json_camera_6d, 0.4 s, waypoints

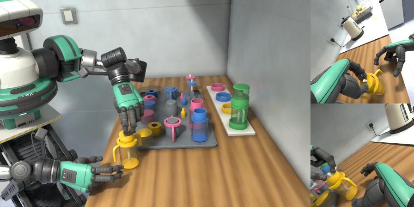R -136 178 759, 63 -1 77, 75 23 -62, 74, tips 15 2 124, 24 91 125, 6 91 125, -10 40 66, -21 39 60. L -88 76 789, 5 92 38, -43 -32 84, 16, tips 15 -31 124, 23 -63 126, 6 -63 125, -10 -40 64, -22 -40 58. Base. Camera 516, -5 -91 -41
{"right": {"position": [-0.136, 0.178, 0.759], "rotation": [0.168, -0.974, -0.153, 0.754, 0.227, -0.616], "gripper": 0.074, "thumb": [0.015, 0.002, 0.124], "index": [0.024, 0.091, 0.125], "middle": [0.006, 0.091, 0.125], "ring": [-0.010, 0.040, 0.066], "little": [-0.021, 0.039, 0.060]}, "left": {"position": [-0.088, 0.076, 0.789], "rotation": [-0.901, 0.204, -0.384, -0.432, -0.322, 0.843], "gripper": 0.016, "thumb": [0.015, -0.031, 0.124], "index": [0.023, -0.063, 0.126], "middle": [0.006, -0.063, 0.125], "ring": [-0.010, -0.040, 0.064], "little": [-0.022, -0.040, 0.058]}, "base": [0.000, 0.000, 0.000]}

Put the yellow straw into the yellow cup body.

{"right": {"position": [-0.136, 0.178, 0.759], "rotation": [0.168, -0.974, -0.153, 0.754, 0.227, -0.616], "gripper": 0.074, "thumb": [0.015, 0.002, 0.124], "index": [0.024, 0.091, 0.125], "middle": [0.006, 0.091, 0.125], "ring": [-0.010, 0.040, 0.065], "little": [-0.021, 0.039, 0.060]}, "left": {"position": [-0.085, 0.054, 0.788], "rotation": [-0.869, 0.227, -0.441, -0.493, -0.307, 0.814], "gripper": 0.045, "thumb": [0.015, -0.011, 0.123], "index": [0.024, -0.076, 0.126], "middle": [0.006, -0.076, 0.125], "ring": [-0.010, -0.040, 0.066], "little": [-0.022, -0.039, 0.060]}, "base": [0.000, 0.000, 0.000]}
